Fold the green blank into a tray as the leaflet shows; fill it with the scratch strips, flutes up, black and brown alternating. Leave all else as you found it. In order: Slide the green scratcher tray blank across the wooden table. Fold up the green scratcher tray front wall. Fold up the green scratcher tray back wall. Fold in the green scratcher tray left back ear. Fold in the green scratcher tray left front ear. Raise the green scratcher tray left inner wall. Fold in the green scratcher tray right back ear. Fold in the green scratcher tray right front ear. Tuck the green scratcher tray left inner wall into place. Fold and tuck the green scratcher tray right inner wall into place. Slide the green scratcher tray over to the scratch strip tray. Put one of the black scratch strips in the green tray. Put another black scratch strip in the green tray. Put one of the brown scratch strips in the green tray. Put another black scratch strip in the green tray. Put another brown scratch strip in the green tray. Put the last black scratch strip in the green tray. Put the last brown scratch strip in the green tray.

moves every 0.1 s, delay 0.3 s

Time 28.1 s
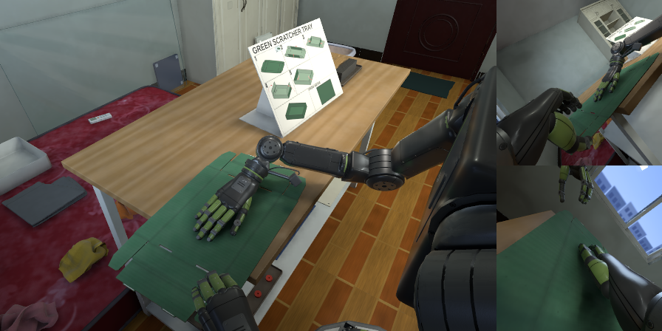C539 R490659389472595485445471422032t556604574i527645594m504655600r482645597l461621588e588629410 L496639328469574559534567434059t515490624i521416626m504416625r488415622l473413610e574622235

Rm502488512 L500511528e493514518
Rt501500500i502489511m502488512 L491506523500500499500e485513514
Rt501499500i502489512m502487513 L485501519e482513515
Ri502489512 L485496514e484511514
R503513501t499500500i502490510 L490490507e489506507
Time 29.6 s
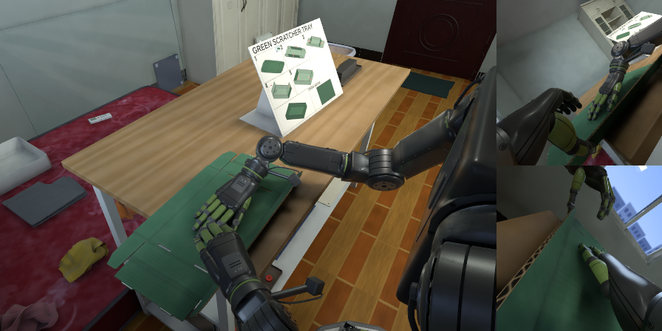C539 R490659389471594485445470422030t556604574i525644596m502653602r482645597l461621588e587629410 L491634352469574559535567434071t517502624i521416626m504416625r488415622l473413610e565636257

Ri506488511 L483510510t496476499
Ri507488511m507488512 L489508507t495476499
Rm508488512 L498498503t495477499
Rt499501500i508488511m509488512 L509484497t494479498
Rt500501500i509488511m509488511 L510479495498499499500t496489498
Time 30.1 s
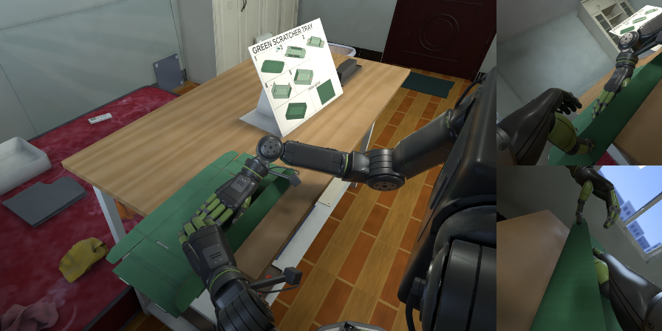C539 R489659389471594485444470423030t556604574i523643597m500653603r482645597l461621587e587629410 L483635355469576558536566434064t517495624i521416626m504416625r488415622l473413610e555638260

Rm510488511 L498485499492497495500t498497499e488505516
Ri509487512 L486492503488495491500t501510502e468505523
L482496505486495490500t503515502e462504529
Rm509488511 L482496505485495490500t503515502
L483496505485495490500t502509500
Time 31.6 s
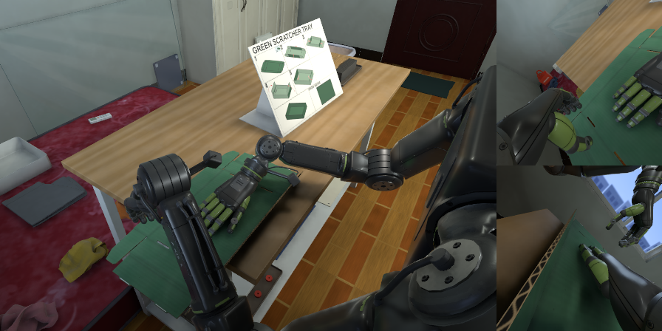C539 R489659390471594484443470423030t555604574i527644596m505653602r482645597l460623586e588629410 L457629364505600496568493427059t515490624i521416626m504416625r488415622l473413610e507625295

Ri506486513 L476511519491496491500e482458528
L482519514493496492500e491466527
L491531509494497493500
L498537506494498493500
L507531499496499496500
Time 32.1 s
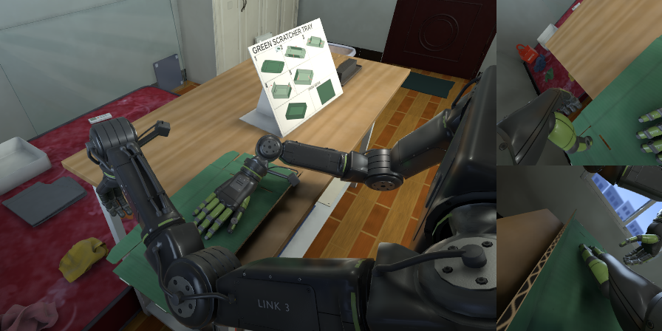C539 R489659390471594484443470423030t555604574i527644596m505653602r482645597l460623585e588629410 L441634375527594477571465439059t515490624i521416626m504416625r488415622l473413610e490600311

Ri505486513 L515520492
Rm507488512 L519510487
L520501487
L515493490500499500500
Rm503488512 L508486495
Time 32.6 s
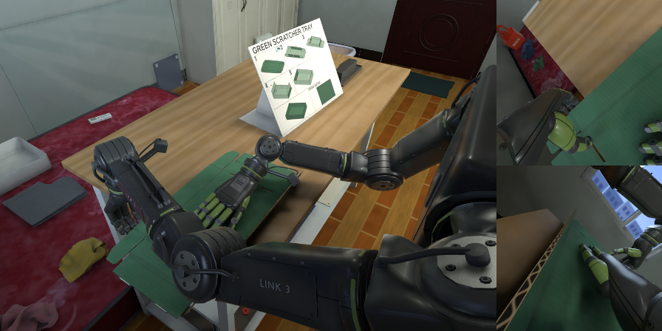C539 R489659390471594484443470423030t555604574i527644596m505653602r482645597l460623585e588629410 L443648374535589471569454444059t515490624i521416626m504416625r488415622l473413610e492597318

Ri501485513m503489511 L505481498501501501500i501508500e495498492
Rm502489511 L506477498503501503500i501511500l500499500e493498486
Ri498485514m501489511 L510476495504501503500i501513500l500500499e495502483
Ri497485514m501489511 L513477493504501503500i501513500
Ri496485514m500489511 L516482492504501504500i501513500
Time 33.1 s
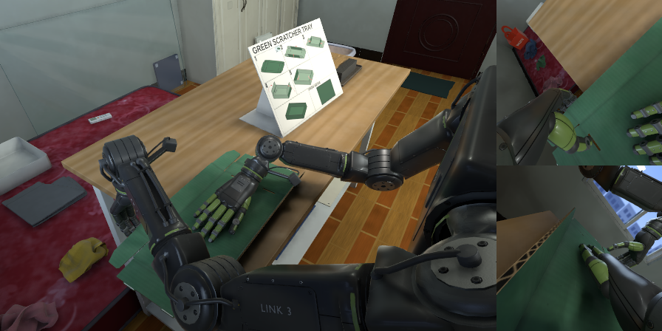C539 R490659389471594483446469422030t555604574i533644596m510654601r482645597l460623585e588629410 L448643370533590472571456444064t515490624i520408625m504416625r487414622l473413610e492604310

Ri498484515m499489511 L518486491504500504500i501512500m500503499l500499500
Ri497484515 L520493490503500503500i500514500m500504499r500502500
Rm498488512 L520499490503501503500i500515500m500505499
Ri493484515m498488512 L519506490503501503500i500515500m500505499r500501500
Ri495484516m497488512 L517511491503501502500i500516500m500505499r500499500
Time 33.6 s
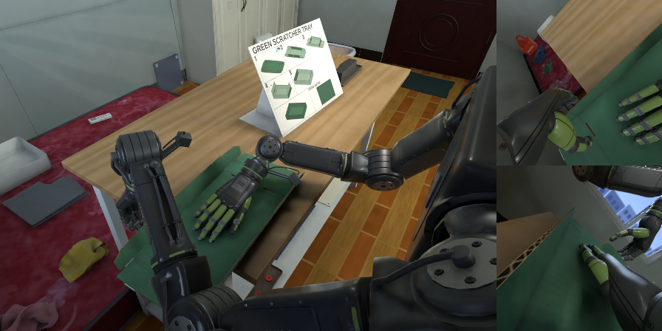C539 R490659388471594483447469421030t555604574i533644596m510654601r482645597l460623585e588629410 L456635366527594478574465442064t515491624i521411625m504412626r488415622l473413609e492608301

Ri494484516m496487512 L512510494r500499500
Ri494483516m496487512 L506504497500501499500i500514500m501505500
Ri494484515m495488511 L495491504i500514499
Ri493485514m495488511 L486479508
Ri493485514m495488511 L483476504501503501500m500498500
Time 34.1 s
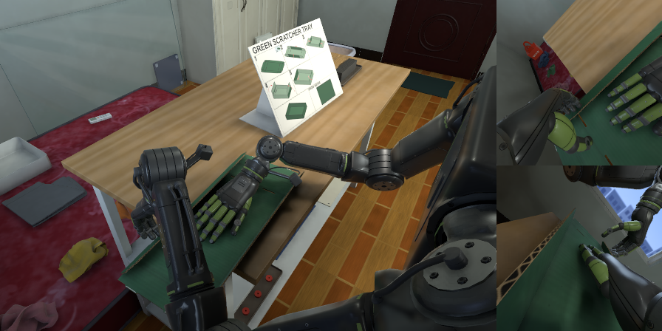C539 R490659388471594483447470421030t555604574i530644596m508653602r482645597l460623585e588629410 L463638363521596482575472440060t515491624i521415626m504416624r487415622l473413609e496615293

L484481495504505504500i501504499m500497500
Rm496487512 L484484490506505506500i500491501
Ri494483515m496487512 L486486489505505506500i500488501m500498501
Ri495484514 L491491493503504503500
Rm497487512 Li500495500
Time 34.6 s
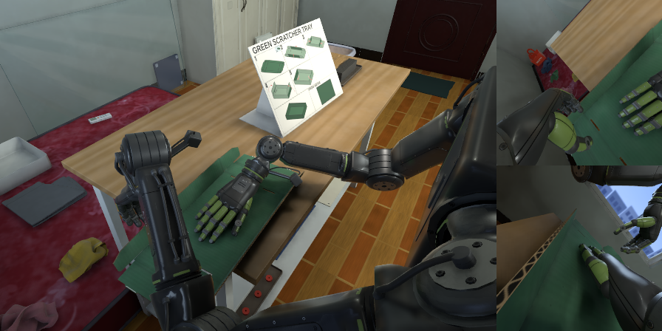C539 R490659388471594483448470420030t555604574i527644596m505653602r482645597l460623585e588629410 L456628363517597485573477436053t515490624i521428624m504417625r487415622l473413609e492610294

Ri495484514m497488512 L499500501500500500500
hold
Rm497487512 L499500501500500500500t500504500i500496500m500496500r500496500l500497500
Rm497488512 L497500502502503501500t500516500i500484500m500484500r500484500l500490497
Ri496484514 L494499503505506502500t500521499i500479499m500479500r500482500l500486495
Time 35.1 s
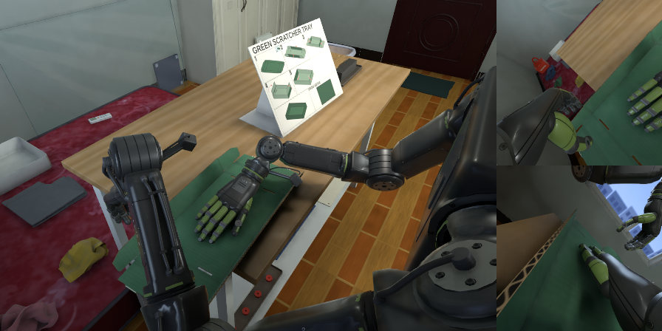C539 R491659388471594483448470420029t555604574i526644597m504653602r482645597l460623585e588629410 L453625360512598488571483432060t515490624i521416625m504415626r487415622l473413609e491610290

L491500504508508503500
L489500506510511504500r500492499l499492496
Rm498488511 L487500506511513504500
L487500506511514504500r500497500
L487501506511513504500l500498499
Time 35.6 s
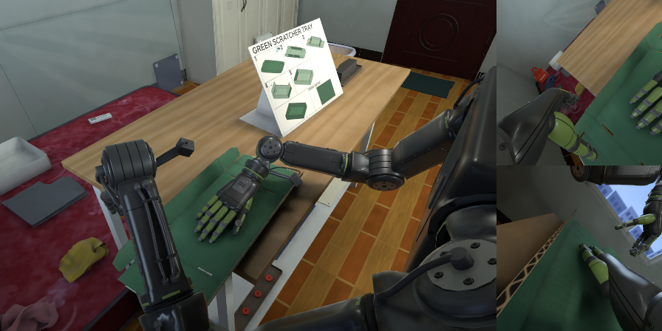C539 R491659388471594483448470420029t555604574i526644597m504653602r482645597l460623585e588629410 L450625362508600495564491424096t515511623i521395624m504395626r487397622l473400605e492611288

L488501506511513505500
Rm498489511 L487500506511513505500
L487500506511513504500
L488500506511513504500
Ri496484515m498489511 L488500507511513505500
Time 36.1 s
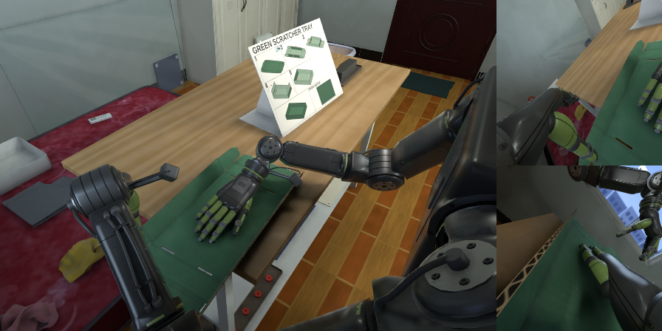C539 R490659388470594483448470420029t555604574i527643597m504653602r482645597l460623585e588629410 L443625366500599514542513410096t515512623i521394624m504394626r487393622l472396602e493612284

L487501507511513505500
L487501506511514505500
Ri496483515m497489511 L488504506511514504500
L489510507511512504500
L495526505508508503500
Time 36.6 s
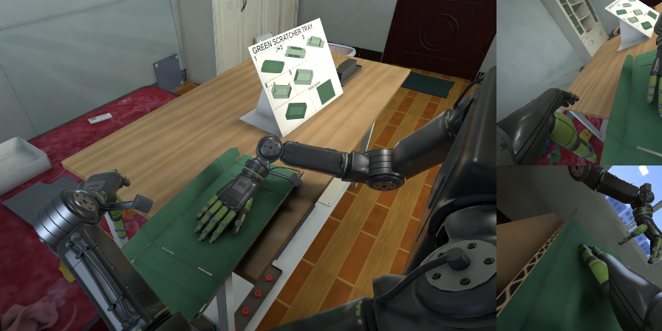C539 R490659388471594484448470420030t555604574i527644596m504653602r482645597l460623585e588629410 L436625369498594534517534408096t515512623i521394624m504394626r487393622l472395602e492612285

L502539501504504502500
Rm497489510 L511526492
L517500484
Ri495483515 L523487484
L527487490499500500500
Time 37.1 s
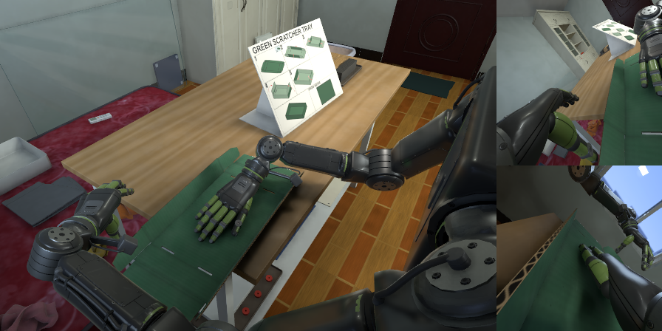C539 R490659388471594483448470420030t555604574i527644596m504653602r482645597l460623585e588629410 L434636371500588547500547412096t515512623i521394624m504394626r487393622l472395602e493613290

Ri495483515 L529488500t501501500
L529490509
L526494518t502501500
L522497524
L516501530
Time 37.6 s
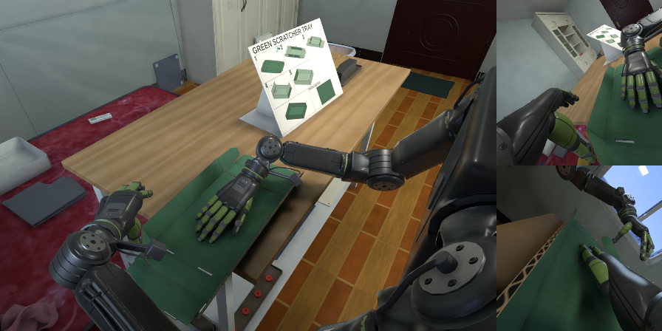C539 R490659388471594483448470420029t555604574i527644597m504653602r482645597l460623585e588629410 L449630367499588547500547412096t514512623i521394624m504394626r487393622l472395602e500620279

L509504533
Rm498489510 L500508533
Ri496482515 L494509531
Rm498489511 L494507520t501498501
L497501506500499500500
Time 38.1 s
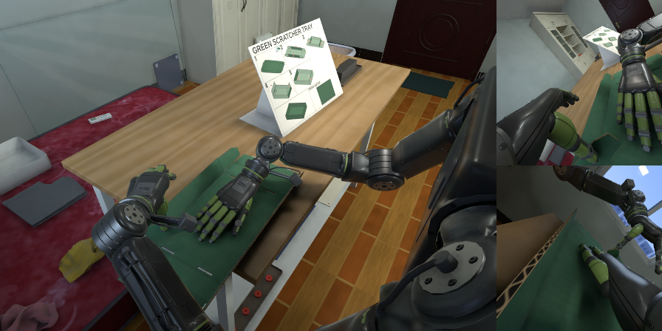C539 R490659388471594483448470420029t555604574i527644597m504653602r482645597l460623585e588629410 L458630382500588547499547412096t515514623i521394624m504394626r487393622l472395602e503623285

L501489489t500498501
Ri496482516m498490511 L505478475
L508473469t499500500
Rm498490510 L513476468
Rm498491509 L521487465
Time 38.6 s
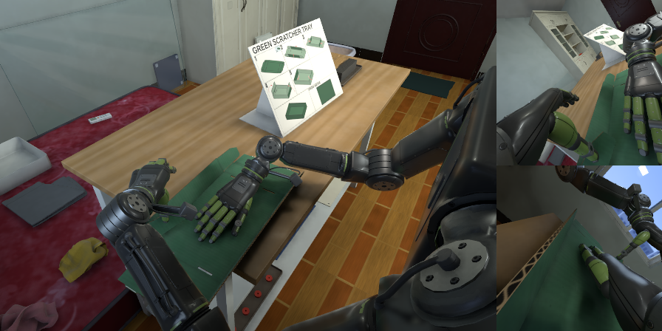C539 R490659388471594483448470420029t555604574i527643597m504653602r482645597l460623585e588629410 L457629385499588547500547412096t516512623i521394624m504394626r487393622l472395602e502621290

L528499461
L532504458
L533505457499500500500
L533506458
Ri495482516 L533507459
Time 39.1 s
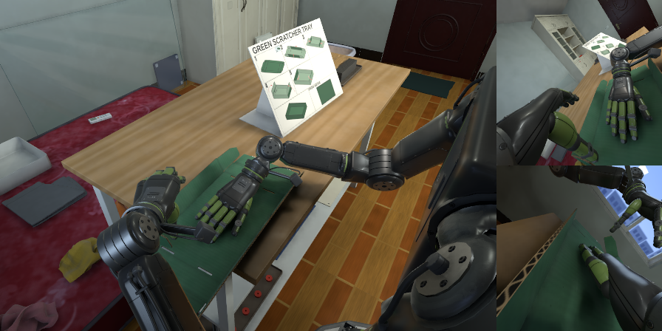C539 R490659388471594483448470420030t555604574i527644596m505653602r482645597l460623585e588629410 L469621365499588547500547412096t516512623i521394624m504394626r487393622l472395602e506624272

L532509460
Rm497491508 L530513462
L519528476
Rm498491509 L505542493
Ri496482516m498491509 L488528504
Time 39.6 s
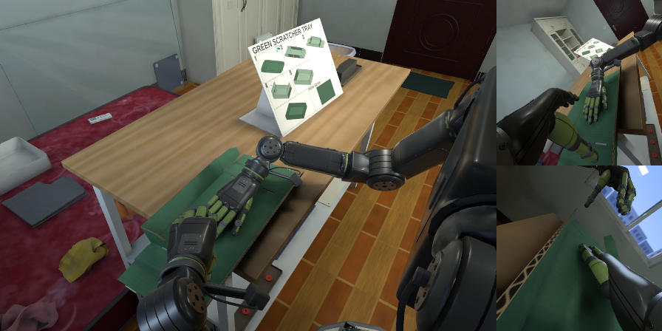C539 R491659388471594484448470420030t555604574i527644597m504653602r482645597l460623585e588629410 L488625343499588547500547412096t516512623i521394624m504394626r487393622l472395602e524625247

R500514505 L476502509
Rm499491509 L474488516
L477486522t499500500e473502523
L484488528
Ri496481517 L492490532
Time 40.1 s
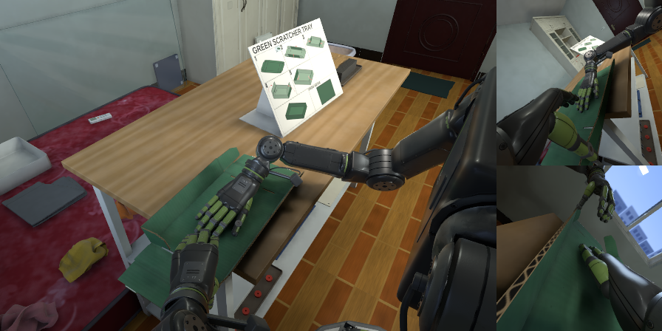C539 R491659388471594484448470420030t555604574i526644596m504653602r482645597l460623585e587629410 L485635341500588547500547412096t516512623i521394624m504394626r487393622l472395602e531626243

L501493533
L508496532
Ri496482516 L516500529
L522504525
L527508517e516511510
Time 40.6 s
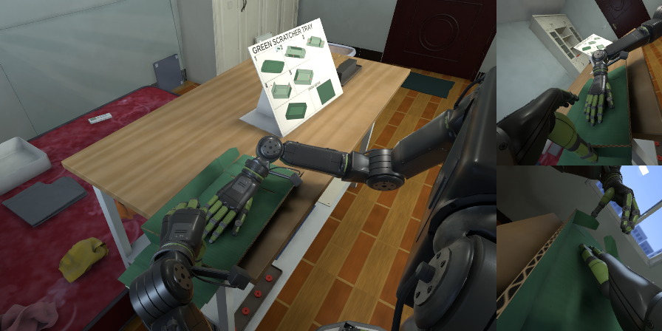C539 R491659388471594484448470420030t555604574i527644597m504653602r482645597l460623585e588629410 L481629356500589546500546411096t515513623i521394624m504394626r487393622l472395602e519627256

L528510510
L518507504
L504501501
Ri496482515 L488490498t501499501
L475478495
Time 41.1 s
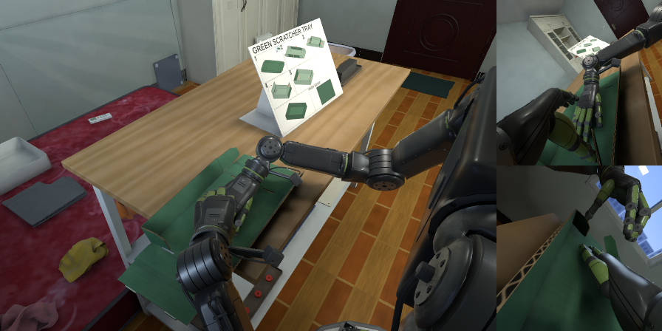C539 R491659388471594484448470420030t555604574i527644597m504653602r482645597l460623585e588629410 L494632366500588547500547412096t514513623i521394624m504394626r487393622l472395602e523632263

L468473496t501500500
L467475498
L477484500
Ri496482516
Rm498492509
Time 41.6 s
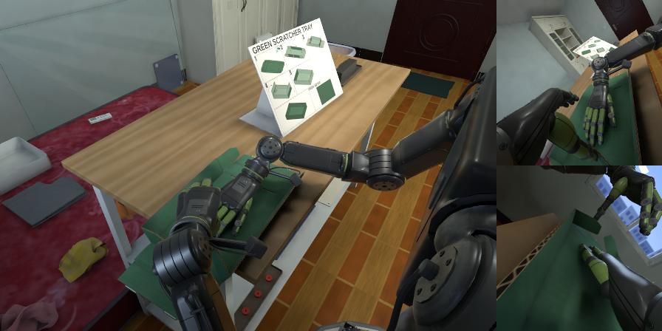C539 R490659388471594484448470420029t555604574i527643597m504653602r482645597l460623585e588629410 L484623364499588547500547412096t515512623i521394624m504394626r487393622l472395602e517629264

L499500500
hold
Rm498492508 L499500501
Rm498493508
hold
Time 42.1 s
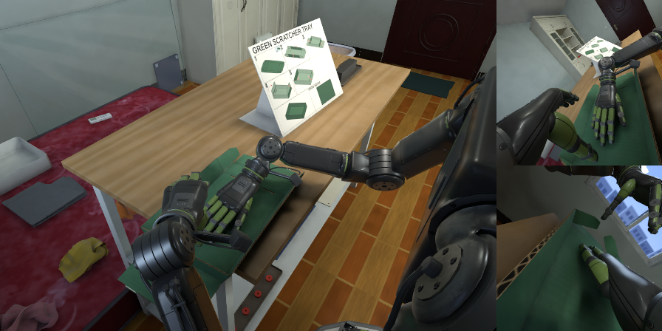C539 R491659388471594484448470420030t555604574i527644596m504654602r482645597l460623585e588629410 L481620363499588547500547412096t515512623i521394624m504394626r487393622l472395602e512626265

Rm498491509
Ri496481517m499488512
Rm499488511
Rm499491508
Ri496481516
Rm499492507
